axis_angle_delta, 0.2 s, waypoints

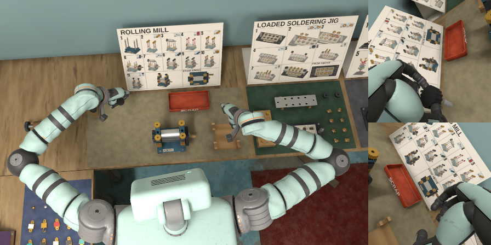R 412 -218 210, -1 0 -100, 93 36 -1, 23, tips 13 15 90, 13 64 92, 5 37 62. L 530 184 169, 1 1 -100, -58 81 0, 15, tips 14 -20 91, 14 -57 91, 5 -38 52. Base. Camera 19 -16 1364, 32 -3 -95, -8 -100 1

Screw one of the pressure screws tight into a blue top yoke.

right position: 0.0 0.0 0.0; rotation: 0.96 0.28 0.06 0.5; gripper: 2.3; index: 0.0 0.0 0.1; middle: 0.0 0.0 -0.1
left position: -4.5 -8.3 2.9; rotation: -0.11 0.15 0.98 3.4; gripper: 0.0; thumb: 0.0 -0.9 -0.4; index: 0.2 1.2 -0.5; middle: 0.0 0.0 0.0
base: 0.0 0.0 0.0
